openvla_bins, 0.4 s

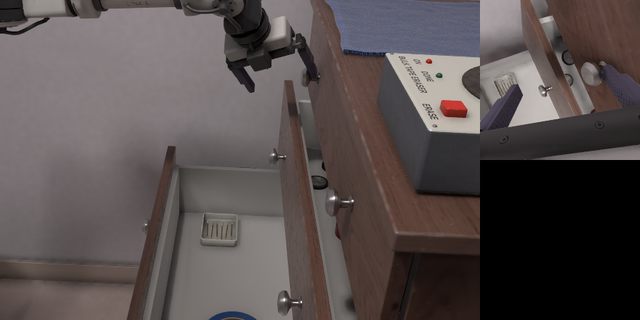R 73 -150 1093, 42 49 76, 91 -19 -38, 110. Camera 1125, 5 -86 -50

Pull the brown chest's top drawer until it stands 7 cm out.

116 128 129 128 128 128 255
